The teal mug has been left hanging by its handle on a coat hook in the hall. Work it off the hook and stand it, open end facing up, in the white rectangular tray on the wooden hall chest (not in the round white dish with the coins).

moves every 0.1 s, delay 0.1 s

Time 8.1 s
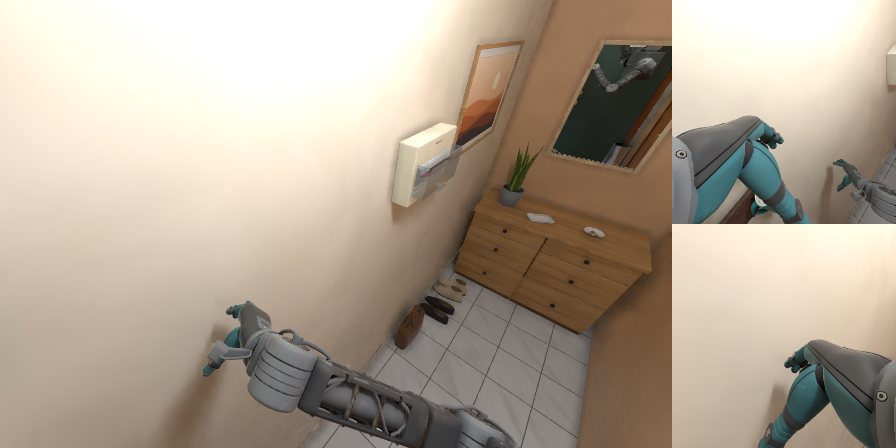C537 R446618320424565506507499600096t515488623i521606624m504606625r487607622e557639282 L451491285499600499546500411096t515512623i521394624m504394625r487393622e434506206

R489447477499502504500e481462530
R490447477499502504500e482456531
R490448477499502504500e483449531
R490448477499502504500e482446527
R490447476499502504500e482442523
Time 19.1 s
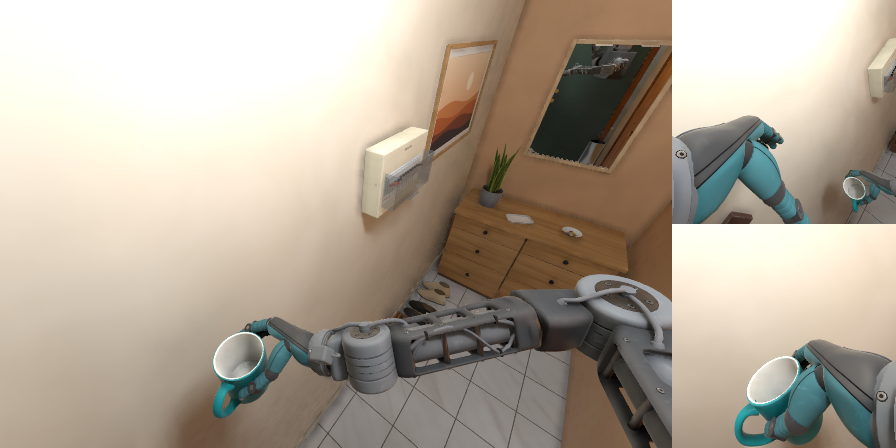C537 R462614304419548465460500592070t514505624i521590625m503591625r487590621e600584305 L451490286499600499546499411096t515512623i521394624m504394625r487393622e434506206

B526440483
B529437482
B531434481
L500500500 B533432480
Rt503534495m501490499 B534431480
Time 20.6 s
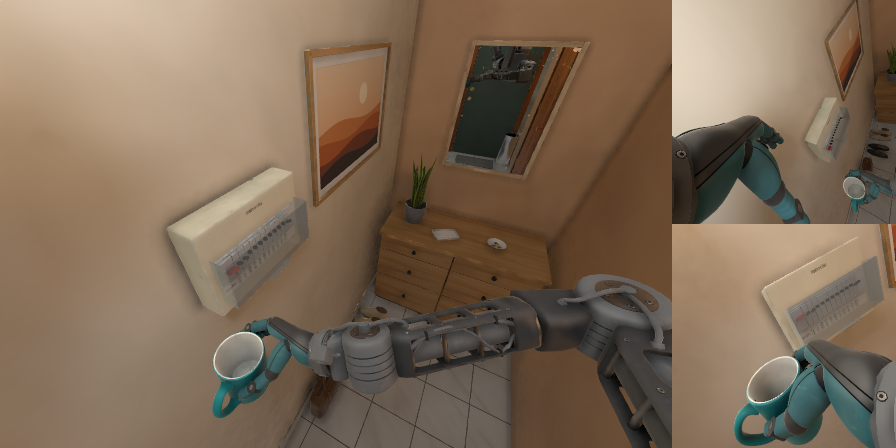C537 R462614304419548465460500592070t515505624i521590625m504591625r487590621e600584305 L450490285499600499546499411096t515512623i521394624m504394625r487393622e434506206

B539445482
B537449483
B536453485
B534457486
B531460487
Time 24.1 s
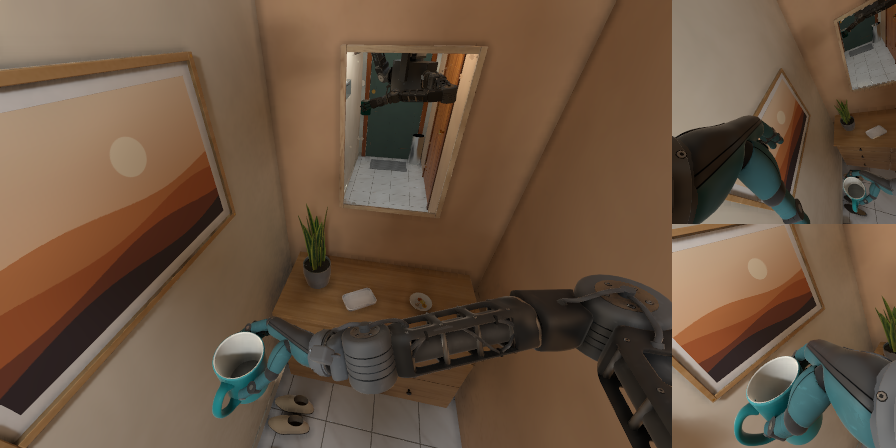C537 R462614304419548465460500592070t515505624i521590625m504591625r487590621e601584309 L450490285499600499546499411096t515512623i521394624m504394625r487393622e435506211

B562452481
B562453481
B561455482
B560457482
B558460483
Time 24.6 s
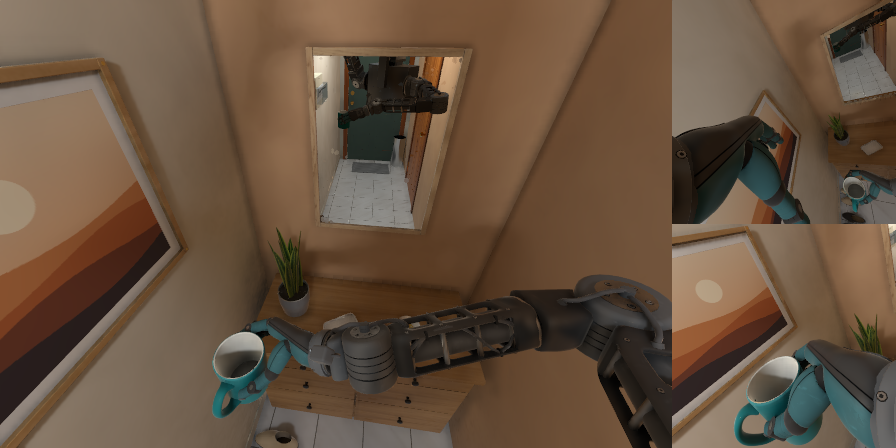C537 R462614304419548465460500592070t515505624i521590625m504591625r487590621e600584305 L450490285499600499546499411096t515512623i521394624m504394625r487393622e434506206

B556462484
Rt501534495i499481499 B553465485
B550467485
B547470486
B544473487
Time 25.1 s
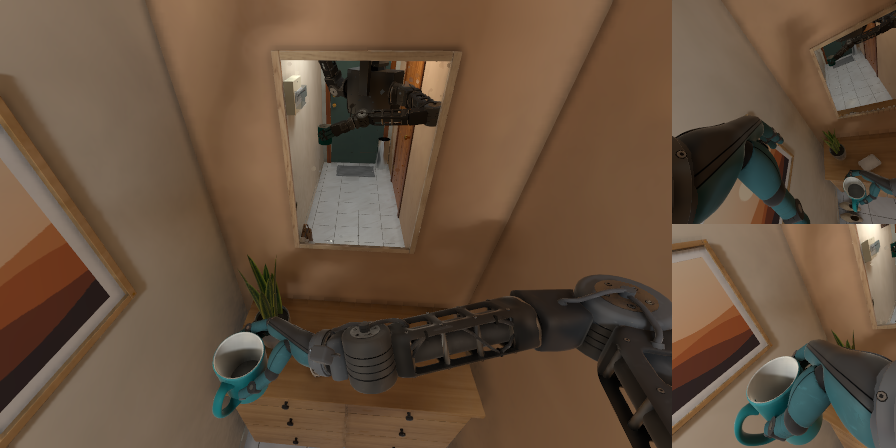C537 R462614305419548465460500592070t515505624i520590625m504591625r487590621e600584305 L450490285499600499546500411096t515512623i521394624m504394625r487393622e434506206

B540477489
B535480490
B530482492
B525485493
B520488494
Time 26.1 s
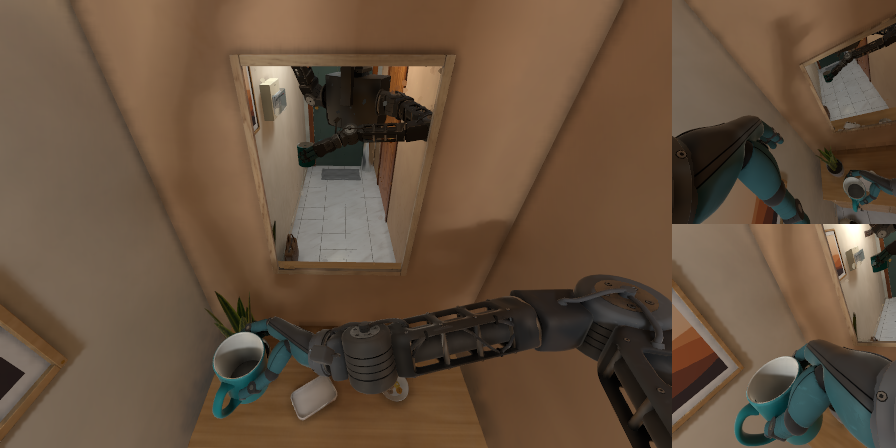C537 R462614305419548465460500592070t515505624i520590625m504591625r487590621e600584305 L450490285499600499546500411096t515512623i521394624m504394625r487393622e434506206

hold
hold
R500500500 L500501500
R500504500e500504500 L500504500e500504500
R500509500e500509500 L500509500e501510500
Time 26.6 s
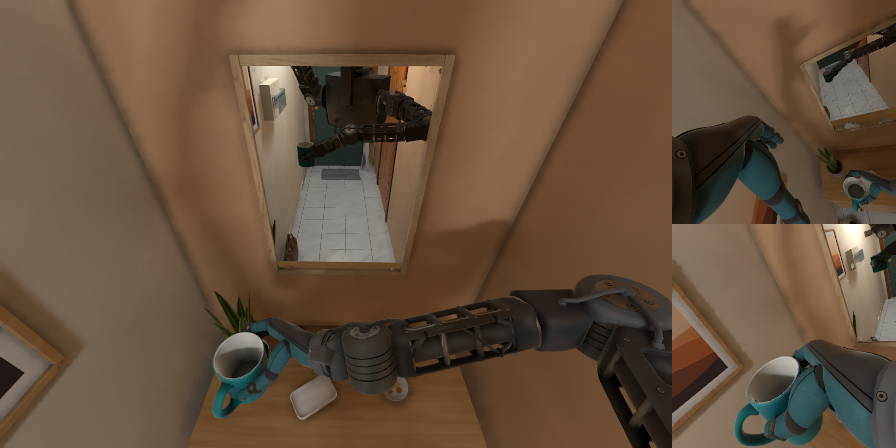C537 R462614304419548465460500592070t515505624i520590625m504591625r487590621e600584305 L451491285499600499546500411096t515512623i521394624m504394625r487393622e434506206

R500515500e500516500 L500516500e501516501
R500519500e500520500 L500521500e500520500
R500525500e500524500 L500526500e496523499
R500528500e500526500 L500528500e494524498
R500526500e500525500 L500526500e496523499
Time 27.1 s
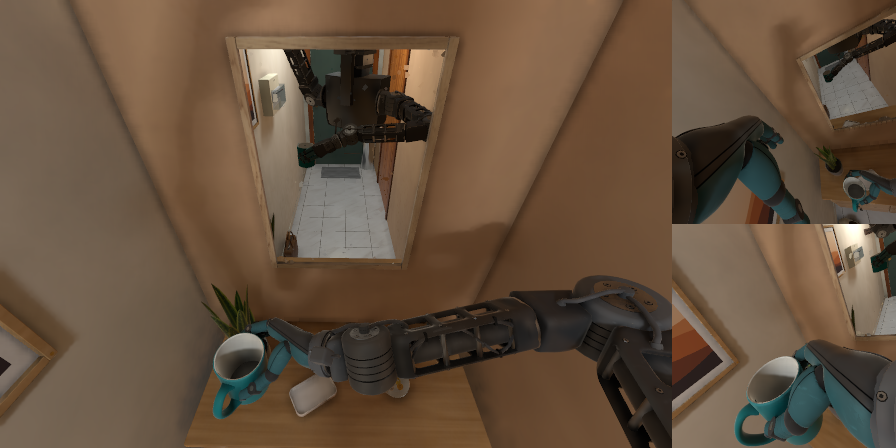C537 R462615304419548465460500592070t515505624i520590625m504591625r487590621e600585305 L450492285499600499546500411096t515512623i521394624m504394625r487393622e432506206

R500522500e500523500 L500523500e500523500
R500521501e501522500 L500521500e501523501
R500522501e501522500 L500522500e500523500
R500522500e501522500 L500523500e499522500
R500521500e501521500 L500522500e500522500
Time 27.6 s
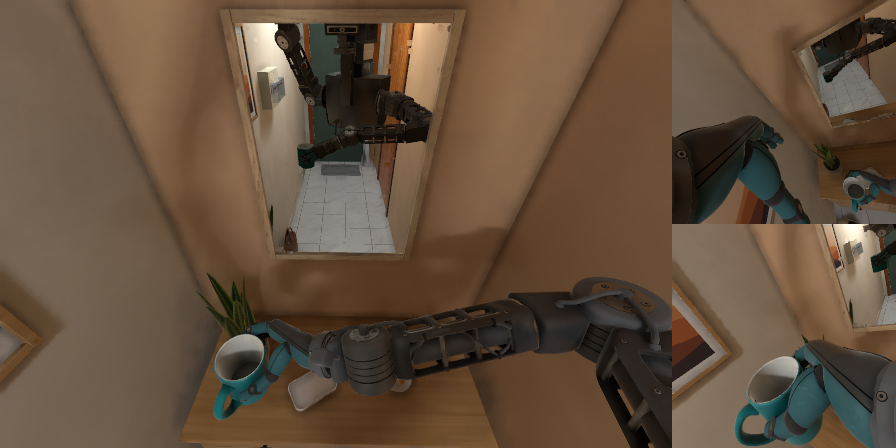C537 R462616305419548465460500592070t515505624i520590625m504591625r487590621e600585305 L450492285499600499546500411096t515512623i521394624m504394625r487393622e432507206

R500521500e500522500 L500522500e500522500
R500520500e501521500 L500521500e502522500
R500523500e501523500 L500523500e500523500
R501523500e501522500 L500523500e500523500
R500522500e501522500 L500522500e501523500
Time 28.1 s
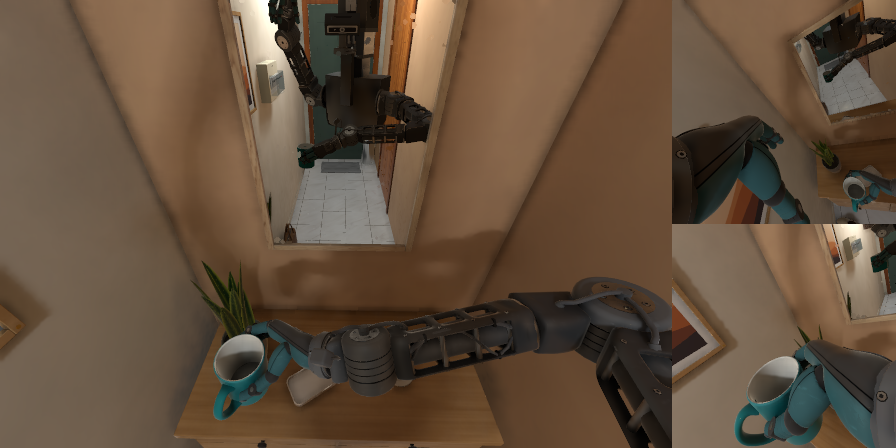C537 R462616304419548465460500592070t515505624i520590625m504591625r487590621e600585305 L451492285499600499546500411096t515512623i521394624m504394625r487393622e432507206

R500520500e500521500 L500521500e501522500
R500520500e500521500 L500522500e501522500
R500522501e500522500 L500523500e500523500
R500522500e500523500 L500523500e501523501
R500520500e500521500 L500520500e504523502
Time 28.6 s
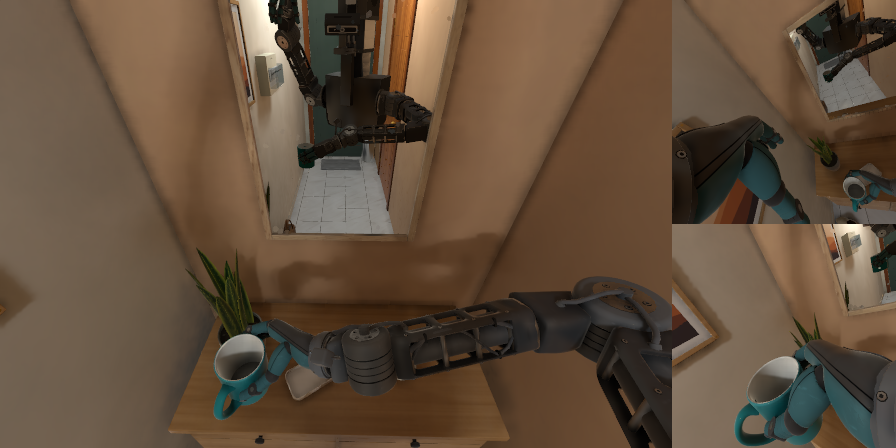C537 R462615305419548465460500592070t515505624i520590625m504591625r487590621e600585305 L451492285499600499546500411096t515512623i521394624m504394625r487393622e432506206

R500514500e501517500 L500515500e507520503
R500508501 L500508500e506512502
L500503500
R500500500
hold
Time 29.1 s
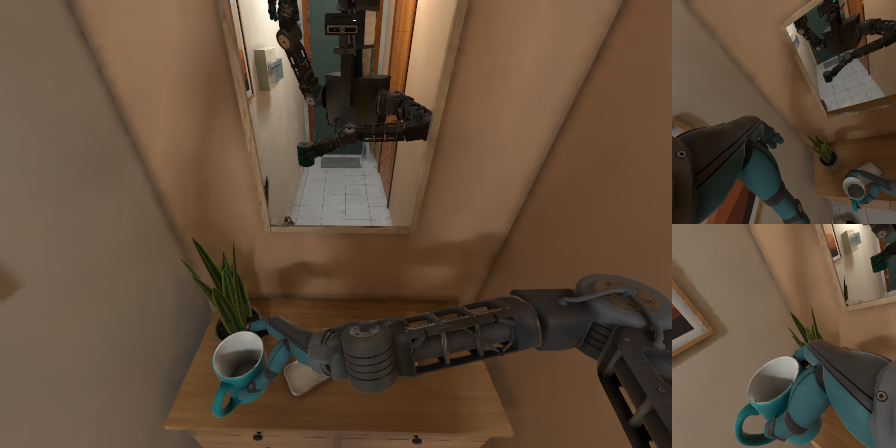C537 R462613304419548465460500592070t515505624i520590625m504591625r487590621e600584305 L451490285499600499546500411096t515512623i521394624m504394625r487393622e434506206

hold
hold
R503511507500501500500
R506523515500502500500
R509538523500503499500
R510545528500503500500
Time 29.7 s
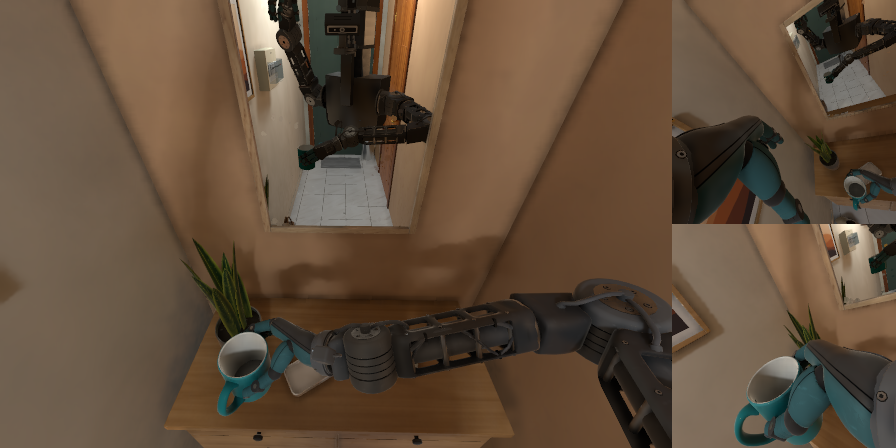C537 R463618307419548466461500592070t515505624i520590625m504591625r487590621e601586304 L450490285499600499546500411096t515512623i521394624m504394625r487393622e434506206

R511550531500504500500e504525493
R512551531500504500500e503524493
R512550531500504499500e501524493
R512551530500504499500e499527492
R511550530501504500500
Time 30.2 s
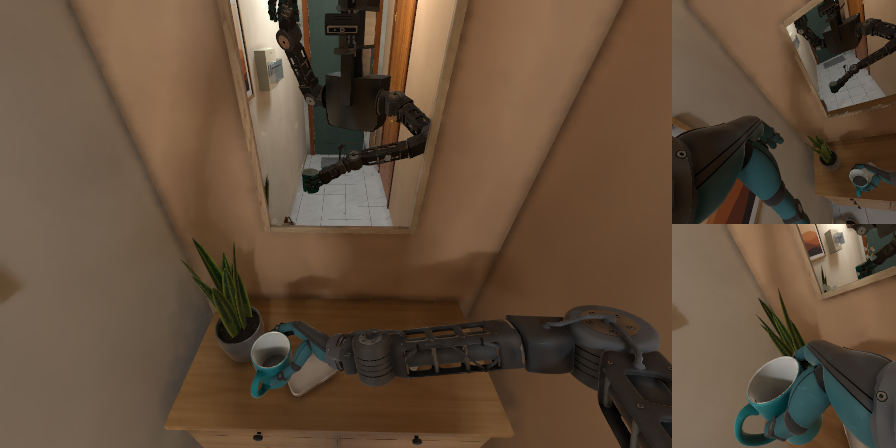C537 R469644323417549472467500595070t515505624i520590625m504591625r487590621e602601300 L450490285499600499546500411096t515512623i521394624m504394625r487393622e434506206

R511550531501504500500
R512550531500504500500t503534495
R512549532500504500500
R511550531500504499500
R511550531500505499500
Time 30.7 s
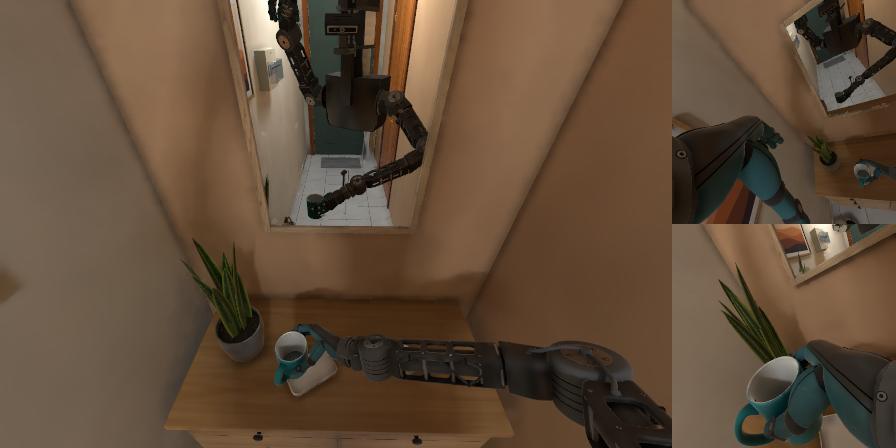C537 R475670339416549477473499596070t515505624i520590625m504590625r487590621e598618294 L450490285499600499546500411096t515512623i521394624m504394625r487393622e434506206

R511550531501505500500
R512549530501504500500
R510541524500503499500
R507528519500503499500
R503514511
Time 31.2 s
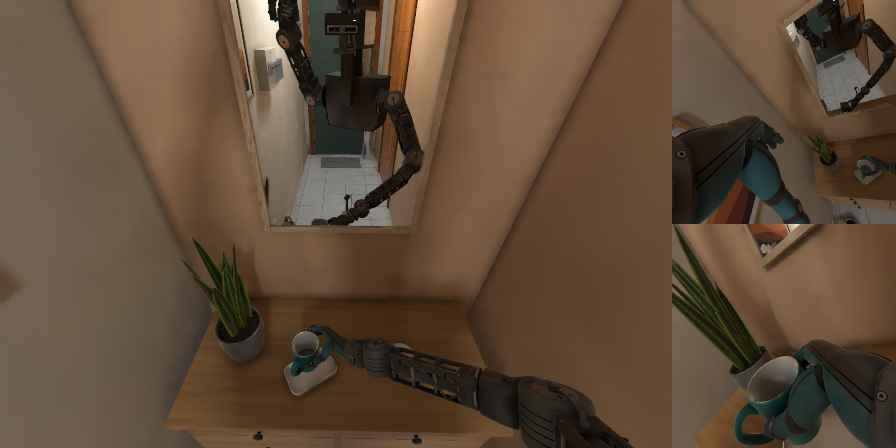C537 R480693353415550482479499598070t515505624i520590625m504590625r487590621e588631288 L450490285499600499546500411096t515512623i521394624m504394625r487393622e434506206

R501505504
hold
hold
hold
R500507498t501533495
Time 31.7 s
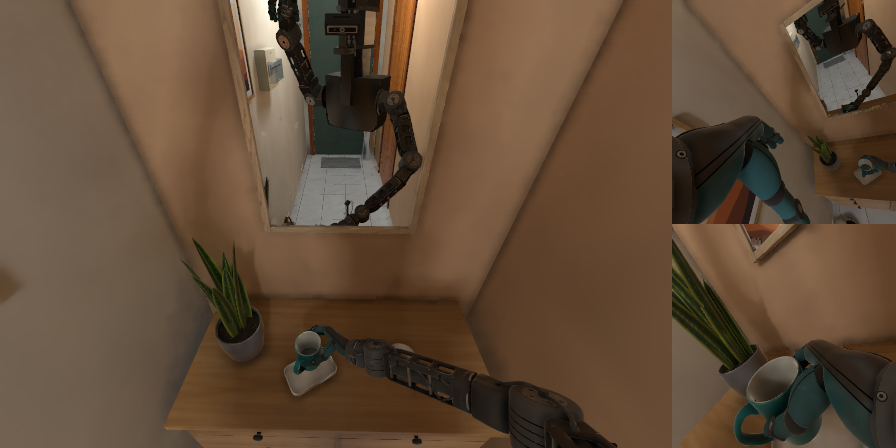C537 R481696355415550483480499598070t515505624i520590625m504590625r487590621e587632287 L451490285499600499546500411096t515512623i521394624m504394625r487393622e434506206

R500515498
R500522496
R499523497e484517486
R500523497e483516486
R500522497e483512489
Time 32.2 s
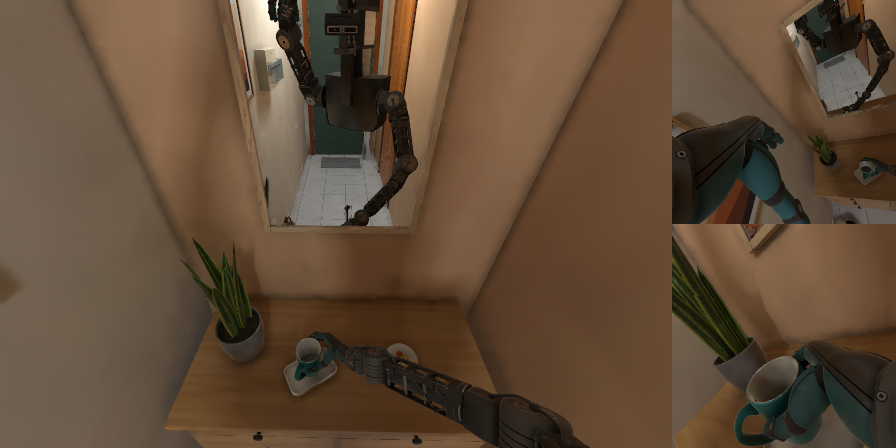C537 R481706353415550483480499598070t515505624i520590625m504590625r487590621e580639282 L450490285499600499546500411096t515512623i521394624m504394625r487393622e434506206

R500517500501500500500e484507494
R500514501 L500500501
R500510500
R500507499
hold
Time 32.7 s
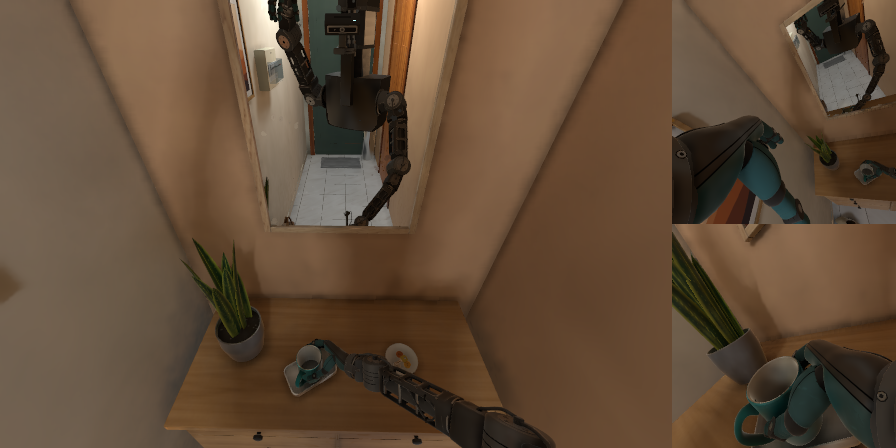C537 R481713353415550483480498598070t515505624i520590625m504590625r487590621e574641280 L450490285499600499546500411096t515512623i521394624m504394625r487393622e434506206

hold
hold
R500501500t500517499i500490500m500495500r500497500
Rt499500500i500499500m500499500r500499500
Rt500498500i500502500m500502500r500502500
Rt500497500i500504500m500505500r500505500
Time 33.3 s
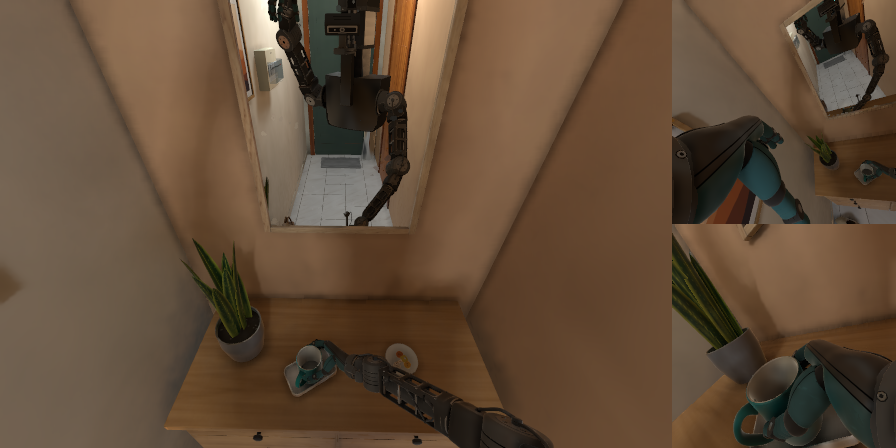C537 R481713353415550484480498598073t515503624i520590625m504591625r487590621e574641280 L450490286499600499546500411096t515512623i521394624m504394625r487393622e434506206

Rt500490500i500510500m500511500r500511500
R500500500t500488499m500511500
Rt500493500m500505500r500506500
hold
R504497501t500497499i500505499m500504500r500506500
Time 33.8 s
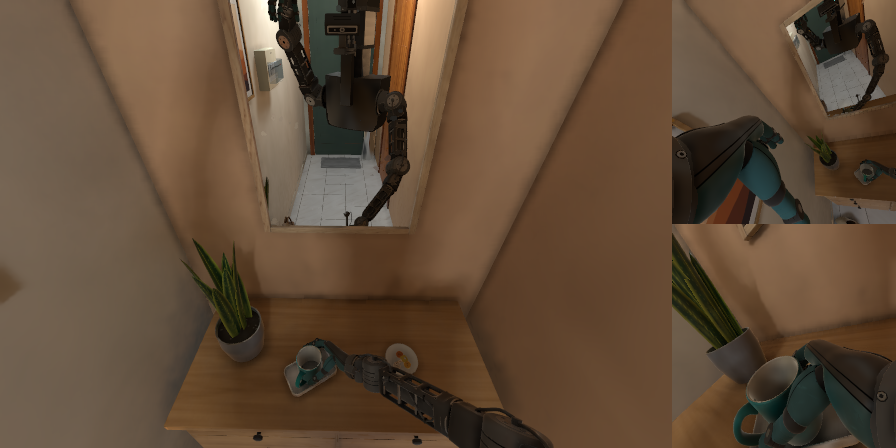C537 R481713353415550484480498598095t515491624i521601625m504602625r487601622e574641280 L450490285499600499546500411096t515512623i521394624m504394625r487393622e434506206

R513493503
R524487506
R533481507
R535472508
R532462507
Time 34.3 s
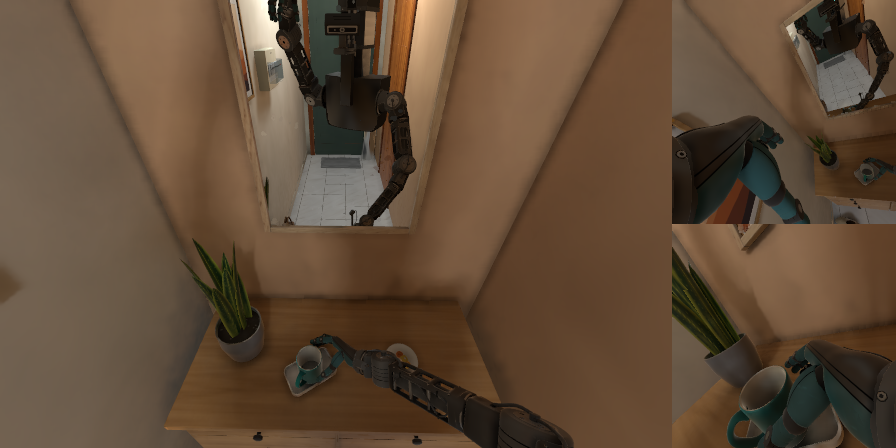C537 R490707355415551484480498598096t515488623i521606624m503606625r487607622e588637281 L450490285499600499546500411096t515512623i521394624m504394625r487393622e434506206

R525452507
R520446505
R516449503
R512459502
R507474501
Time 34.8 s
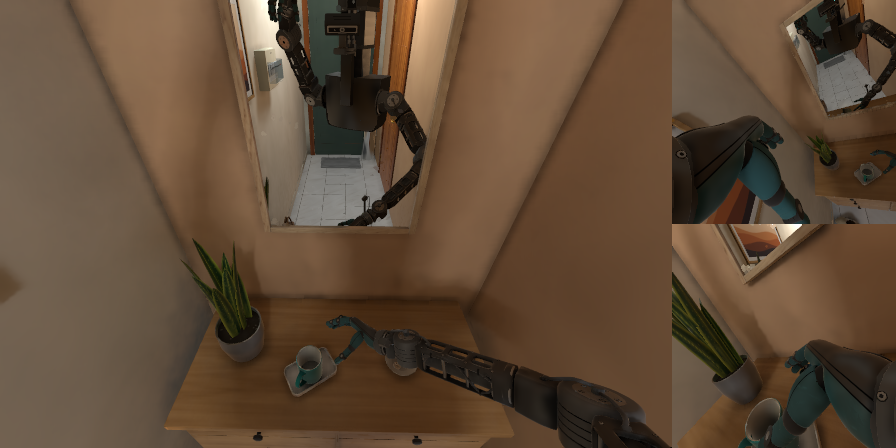C537 R502683357415551484480498598096t515488623i521606624m503606625r487607622e608620287 L450490285499600499546500411096t515512623i521394624m504394625r487393622e434506206

R503488500
hold
hold
hold
hold
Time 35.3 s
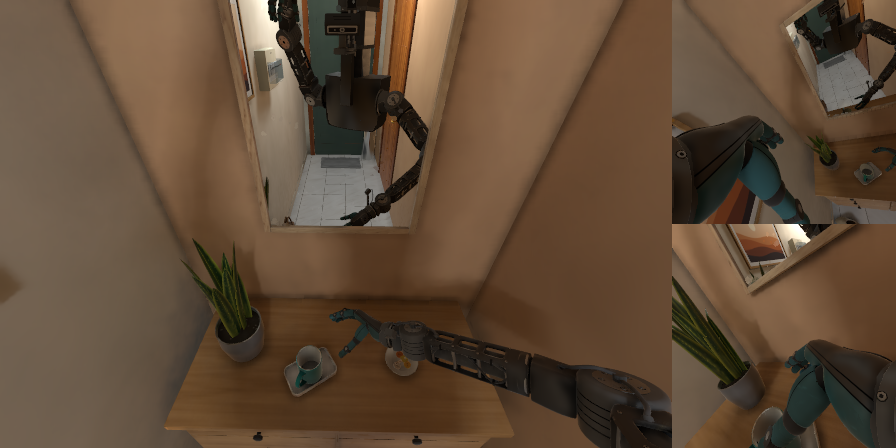C537 R503678357415550484480498598096t515488623i521606624m503606625r487607622e609618288 L450490285499600499546500411096t515512623i521394624m504394625r487393622e434506206

hold
hold
hold
hold
hold
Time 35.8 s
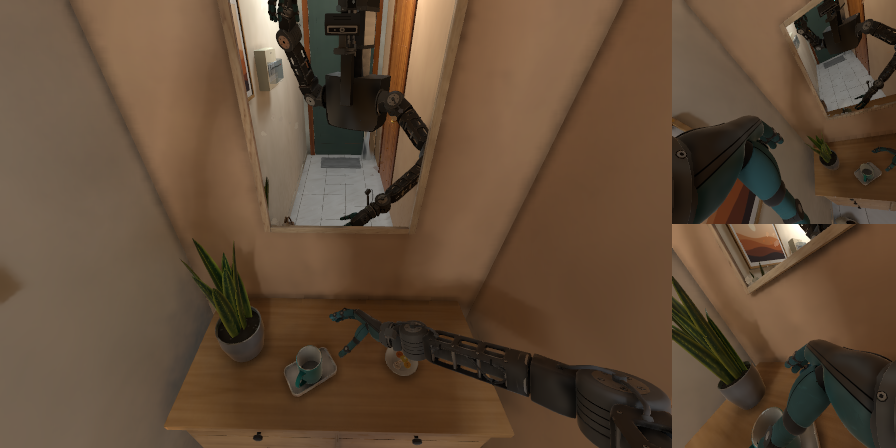C537 R503678357415550483480498598096t515488623i521606624m503606625r487607622e609618288 L451490285499600499546500411096t515512623i521394624m504394625r487393622e434506206

hold
hold
hold
hold
hold
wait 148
done
